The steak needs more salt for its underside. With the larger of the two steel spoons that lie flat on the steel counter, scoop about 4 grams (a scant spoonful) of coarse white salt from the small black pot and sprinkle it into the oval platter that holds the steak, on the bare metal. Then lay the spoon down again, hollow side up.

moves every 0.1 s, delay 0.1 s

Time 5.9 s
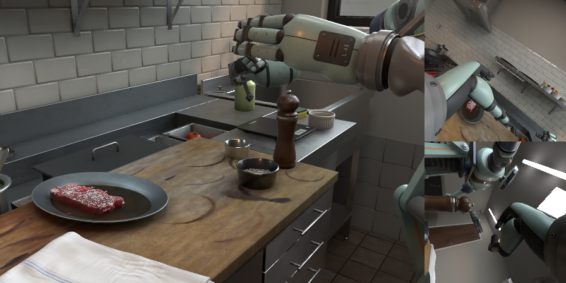C519 R521547514463511408571440464008t517530607i518564608m506543574r490540566e600540568 L524515397477517596594529518096t515512623i521394624m504394625r487393622e612570322

R510510501514490509500
R510511501513490509500
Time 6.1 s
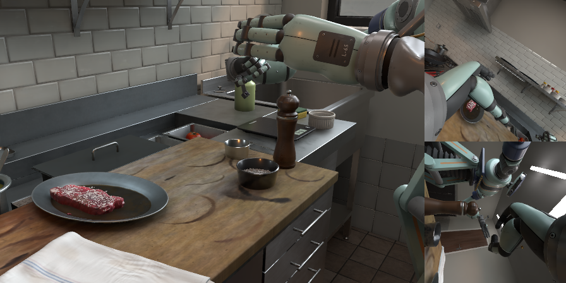C519 R522550514468519407578449463008t517530607i518564608m506543574r490540566e598539568 L524515397477517596594529518096t515512623i521394624m504394625r487393622e612570322

R509511501513490509500
R509511502513489509500
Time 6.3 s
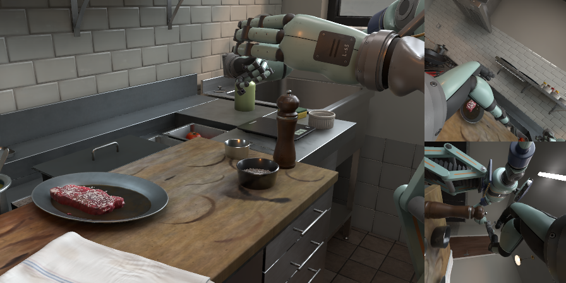C519 R524553514474526407584458465008t517530607i518564608m506543574r490540566e596539567 L524515397477517596594529518096t515512623i521394624m504394625r487393622e612570322

R509510502513489509500
R508511502513489509500
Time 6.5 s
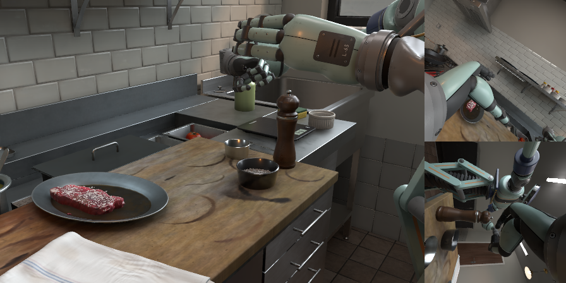C519 R526556514480534408589467469008t517530607i518564608m506543574r490540566e594538567 L524515397477517596594529518096t515512623i521394624m504394625r487393622e612570322

R508511503513489509500
R508510503513489509500e481497493
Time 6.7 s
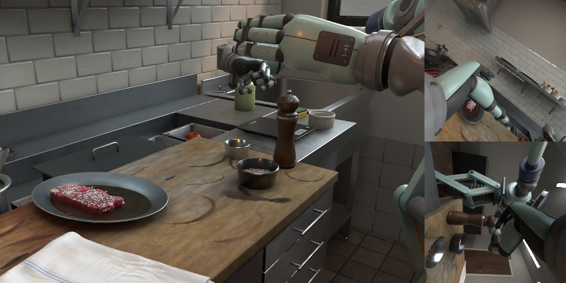C519 R527559515486541410594476474008t517530607i518564608m506543574r490540566e592537566 L524515397477517596594529518096t515512623i521394624m504394625r487393622e612570322

R507510503513489509500e481492495
R507510503513489508500e481494494
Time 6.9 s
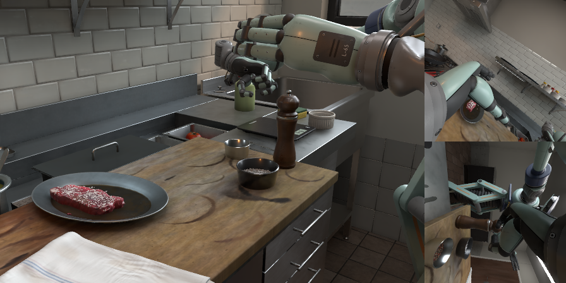C519 R528562516490549414597485480008t517530607i518564608m506543574r490540566e590535566 L524515397477517596594529518096t515512623i521394624m504394625r487393622e612570322

R506511503513489508500e482496493
R506511504513488509500e482495493
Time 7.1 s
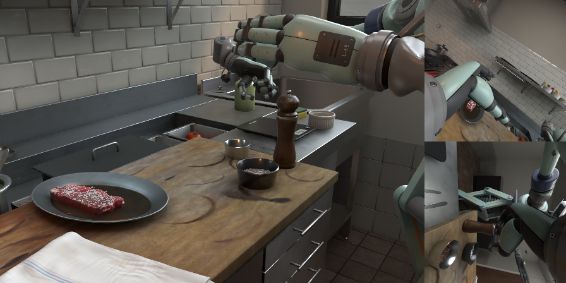C519 R529564516494557418599492488008t517530607i518564608m506543574r490540566e589532567 L524515397477517596594529518096t515512623i521394624m504394625r487393622e612570322

R505511504512488508500e483494493
R505511504512488508500e483498492
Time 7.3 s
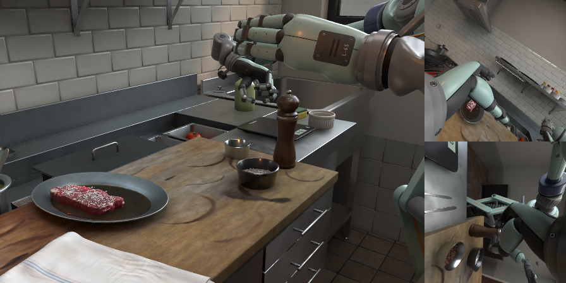C519 R530567517498564424600500497008t517530607i518564608m506543574r490540566e587529567 L524514397477517596594529518096t515512623i521394624m504394625r487393622e612570322

R504510504513488508500e484499492
R504510505513488507500e483502491
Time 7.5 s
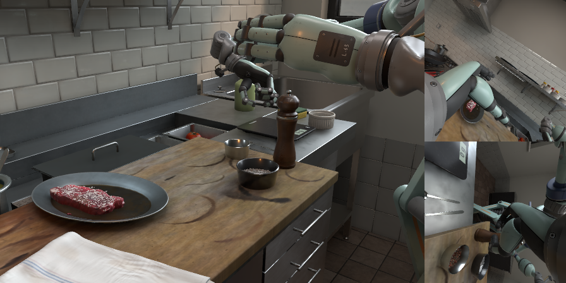C519 R531570519501571430600506506008t517530607i518564608m506543574r490540566e586527567 L524514397477517596594529518096t515512623i521394624m504394625r487393622e612570322

R504510505512488507500e482501491
R504510505512487507500e485500492
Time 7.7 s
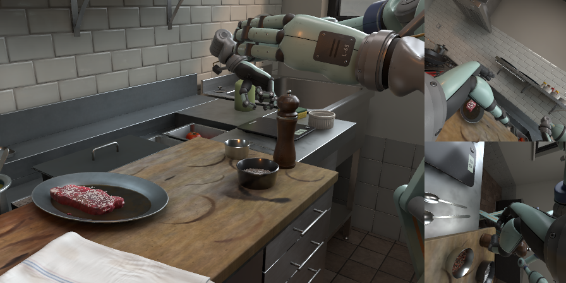C519 R531573520503578437598510516008t517530607i518564608m506543574r490540566e585525567 L524515397477517596594529518096t515512623i521394624m504394625r487393622e612570322

R503509506512487507500e483500491
R503510506512486506500e484502491
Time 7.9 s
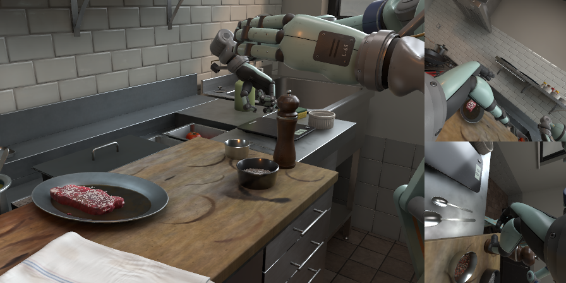C519 R532575521504583445595513527008t517530607i518564608m506543574r490540566e584523567 L524514397477517596594529518096t515512623i521394624m504394625r487393622e612570322

R502510505512486506500e483500491
R502510505512487506500e483499491
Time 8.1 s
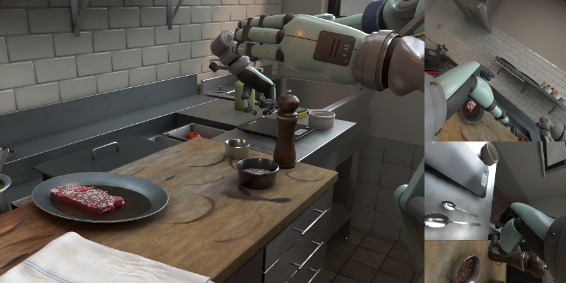C519 R532578523506588453591514539008t517530607i518564608m506543574r490540566e583522566 L524515397477517596594529518096t515512623i521394624m504394625r487393622e612570322

R502510505513487506500e484500491
R502510505512486505500e483501490
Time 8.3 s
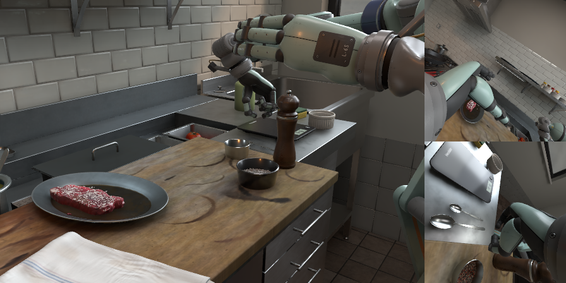C519 R532580524506592462586514549008t517530607i518564608m506543574r490540566e582521566 L524515397477517596594529518096t515512623i521394624m504394625r487393622e612570322

R502511505512486505500e484504490
R501511505512486506500e484502490
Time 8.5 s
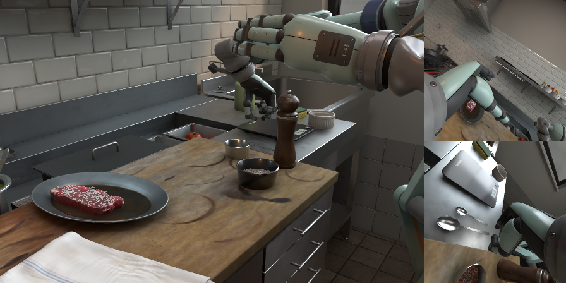C519 R532583526506596472580512559008t517530607i518564608m506543574r490540566e580520565 L524514397477517596594529518096t515512623i521394624m504394625r487393622e612570322

R501512505512486505500e484503490
R501512505512487505500e485505490
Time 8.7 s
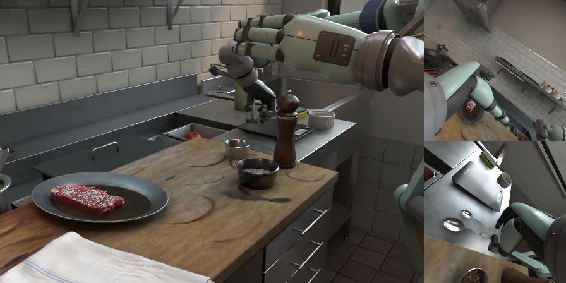C519 R532585527505598481572510568008t517530607i518564608m506543574r490540566e579520565 L524514397477517596594529518096t515512623i521394624m504394625r487393622e612570322

R501512504511488505500e485504490
R501509503509489504500e485502490
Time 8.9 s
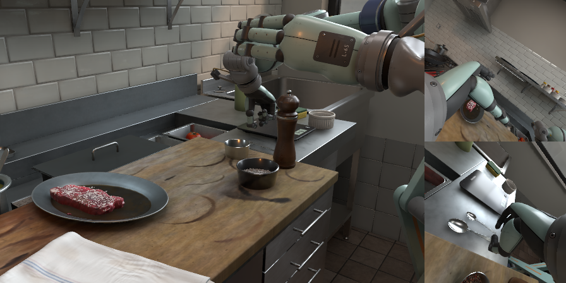C519 R532588529502600491565506576008t517530607i518564608m506543574r490540566e578520564 L524515397477517596594529518096t515512623i521394624m504394625r487393622e612570322

R501507502507491503500e486502491
R501506502505494502500e487504491
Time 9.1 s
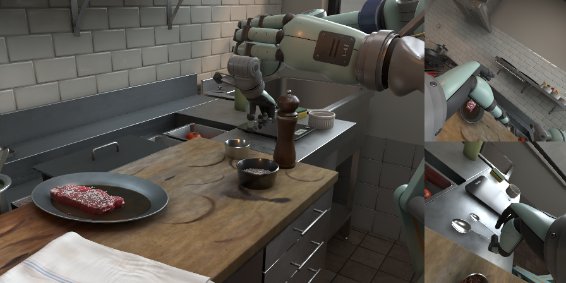C519 R531591530500600498557502582008t517530607i518564608m506543574r490540566e576520563 L524515397477517596594529518096t515512623i521394624m504394625r487393622e612570322

R501503501503497502500e490507492
hold
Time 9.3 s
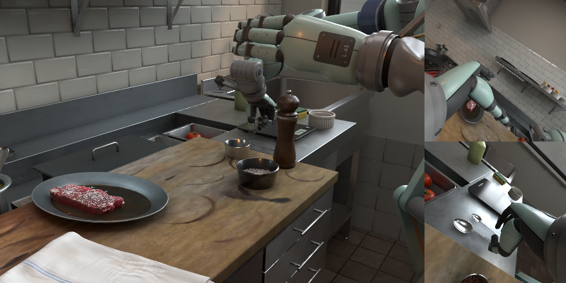C519 R531592530499600500555500583008t517530607i518564608m506543574r490540566e576520563 L524515397477517596594529518096t515512623i521394624m504394625r487393622e612570322

R502500500500500500500
hold
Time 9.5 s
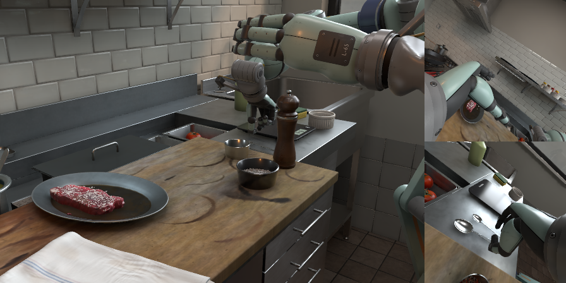C519 R531592530498600501555500583008t517530607i518564608m506543574r490540566e576520563 L524514397477517596594529518096t515512623i521394624m504394625r487393622e612570322

hold
hold
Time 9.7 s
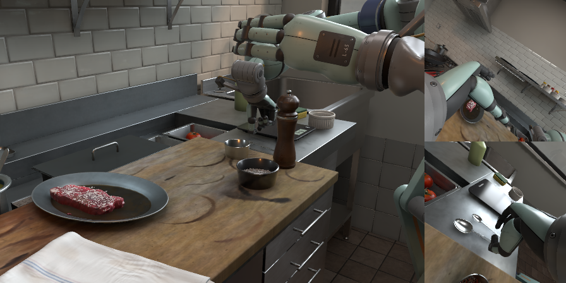C519 R531592530499600501555500583008t517530607i518564608m506543574r490540566e576521563 L524515397477517596594529518096t515512623i521394624m504394625r487393622e612570322

R502499501
R503498501
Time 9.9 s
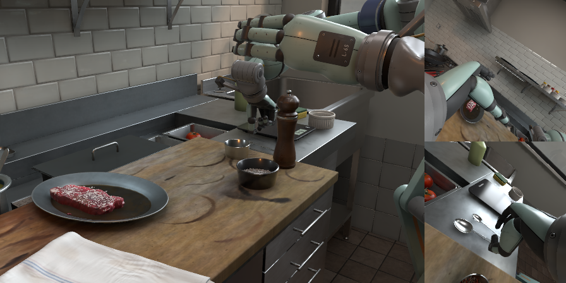C519 R531592530499600501555500583008t517530607i518564608m506543574r490540566e576521563 L524515397477517596594529518096t515512623i521394624m504394625r487393622e612570322

hold
hold
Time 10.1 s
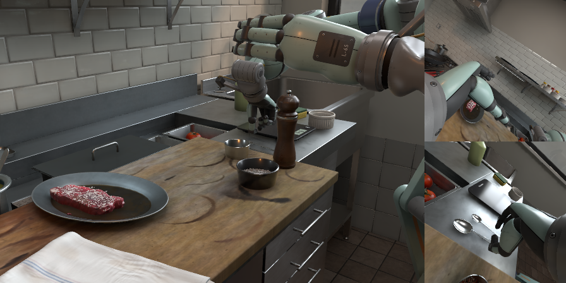C519 R532592530499600501555500583008t517530607i518564608m506543574r490540566e576520563 L524515397477517596594529518096t515512623i521394624m504394625r487393622e612570322

hold
R501508502500499500500
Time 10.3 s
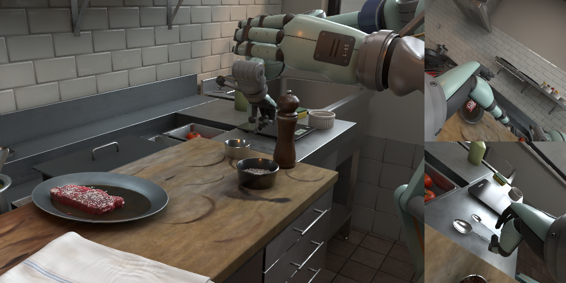C519 R532592530499600501555500583008t517530607i518564608m506543574r490540566e576520563 L524514397477517596594529518096t515512623i521394624m504394625r487393622e612570322

R500516504
R499521504500499500500
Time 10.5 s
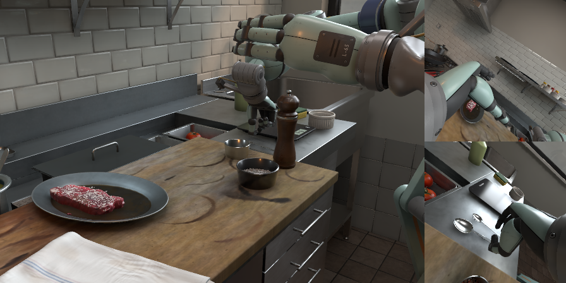C519 R532594531499600501554500584008t517530607i518564608m506543574r490540566e576521563 L524514397477517596594529518096t515512623i521394624m504394625r487393622e612570322

R499523504
R500521503
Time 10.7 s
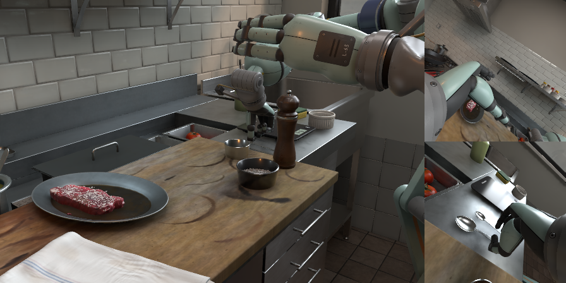C519 R531600532499600501554500584008t517530607i518564608m506543574r490540566e575523562 L524515397477517596594529518096t515512623i521394624m504394625r487393622e612570322

R501516502
R501512501
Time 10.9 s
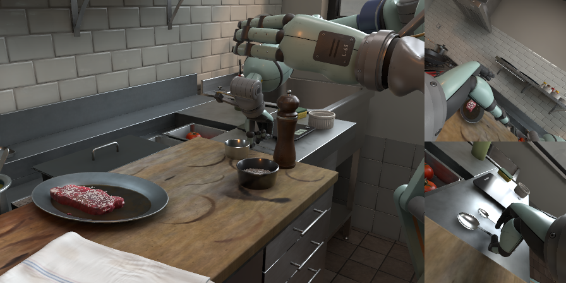C519 R531603532499600501554500584008t517530607i518564608m506543574r490540566e575524561 L524515397477517596594529518096t515512623i521394624m504394625r487393622e612570322

R501508500
R502503500
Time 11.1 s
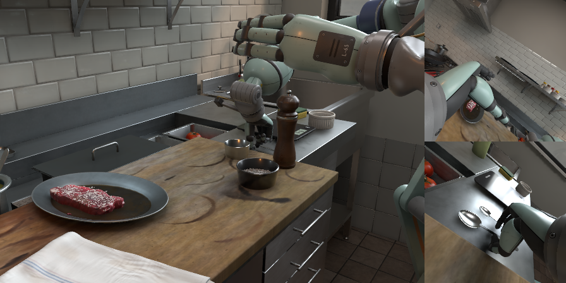C519 R531606532499600501554500584008t517530607i518564608m506543574r490540566e575525561 L524515397477517596594529518096t515512623i521394624m504394625r487393622e612570322

R502500500
hold
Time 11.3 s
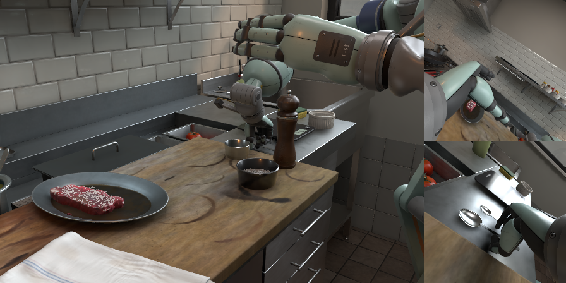C519 R531607532499600501554500584008t517530607i518564608m506543574r490540566e575526561 L524515397477517596594529518096t515512623i521394624m504394625r487393622e612570322

hold
R501501500
R501502500
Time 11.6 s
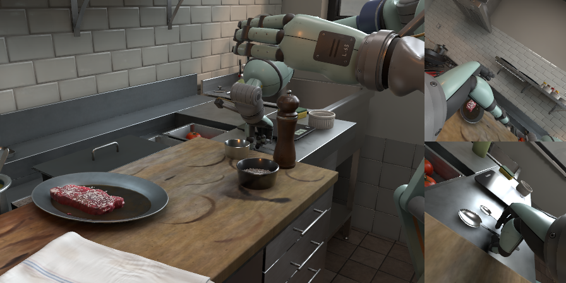C519 R531607532499600501554500584008t517530607i518564608m506543574r490540566e575526561 L524515397477517596594529518096t515512623i521394624m504394625r487393622e612570322

R501504500
hold
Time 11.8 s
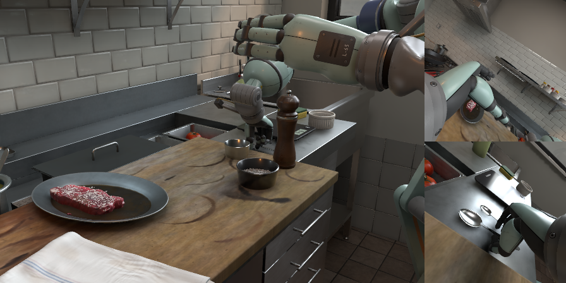C519 R531607532499600501554500584008t517530607i518564608m506543574r490540566e574526561 L524514397477517596594529518096t515512623i521394624m504394625r487393622e612570322

R502503500500499500500
R502502501
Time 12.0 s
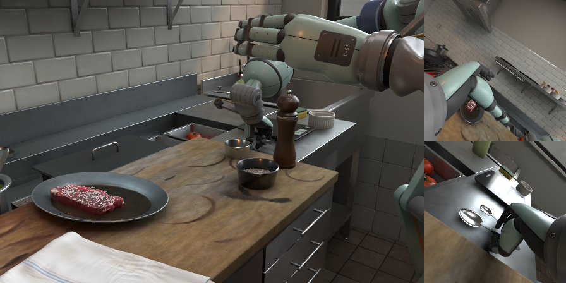C519 R530607532499600502554499584008t517530607i518564608m506543574r490540566e574526560 L525514397477517596594529518096t515512623i521394624m504394625r487393622e612570322

hold
hold
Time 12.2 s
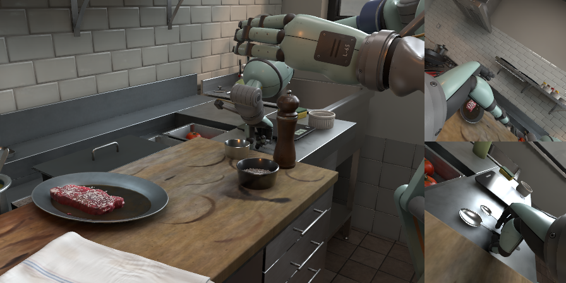C519 R531607532499600502553499585008t517530607i518564608m506543574r490540566e574526560 L524515397477517596594529518096t515512623i521394624m504394625r487393622e612570322

R502501500
Ri499499501
hold
